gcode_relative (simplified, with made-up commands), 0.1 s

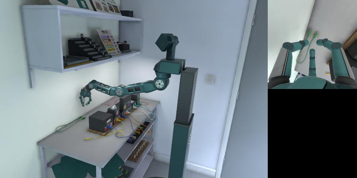R 784 15 993, 22 -3 -98, -96 15 -22, 27, tips 0 -21 153, 20 11 152, -19 11 152. Base. Camera -285 1356 1671, 38 -88 -30, -91 -41 4

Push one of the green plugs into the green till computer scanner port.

G91 G1 X-0.5 Y-0.1 Z-11.2 A0.0 B0.0 C0.0 S27.6
